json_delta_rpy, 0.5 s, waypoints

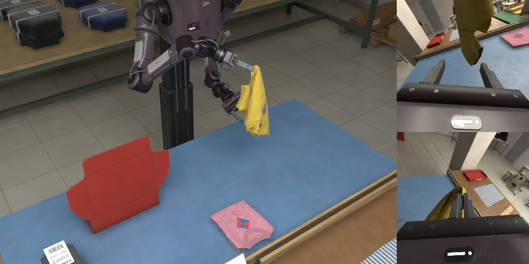R 557 -35 524, 65 66 -37, 75 -47 46, 4. L 441 61 198, 98 4 -17, -3 -92 -40, 71. Base. Camera 1726 -1052 1350, -67 44 -60, 55 83 -1

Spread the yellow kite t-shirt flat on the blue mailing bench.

{"right": {"position": {"x": -0.2, "y": 0.6, "z": 0.2}, "rotation": {"roll": -0.1, "pitch": -0.1, "yaw": -0.1}}, "left": {"position": {"x": 6.1, "y": -4.7, "z": -6.7}, "rotation": {"roll": -5.9, "pitch": 0.2, "yaw": 4.5}, "grip": 0.62}, "base": {"forward": 0.0, "left": 0.3, "turn_left": 0.0}}
